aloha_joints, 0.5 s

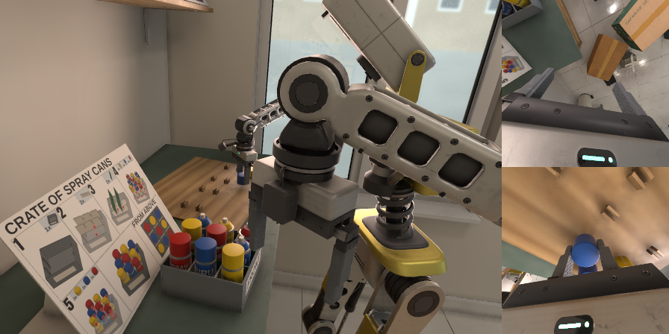R joints 94 88 -116 111 -98 70 3, 330 -428 42, 0 0 -100, 36 -93 0, 43. L joints 121 74 -97 100 -77 111 -118, 386 395 308, 0 0 -100, -57 82 0, 110. Torso joints 468. Base. Camera 496 709 566, -15 -91 -38, -99 14 6
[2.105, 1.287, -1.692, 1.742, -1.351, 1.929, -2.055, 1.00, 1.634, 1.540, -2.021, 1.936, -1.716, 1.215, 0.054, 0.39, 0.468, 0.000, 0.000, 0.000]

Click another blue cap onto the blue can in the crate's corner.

[2.090, 1.290, -1.678, 1.745, -1.355, 1.929, -2.054, 1.00, 1.788, 1.348, -2.029, 2.036, -1.640, 1.337, 0.316, 0.28, 0.470, 0.000, 0.000, 0.000]
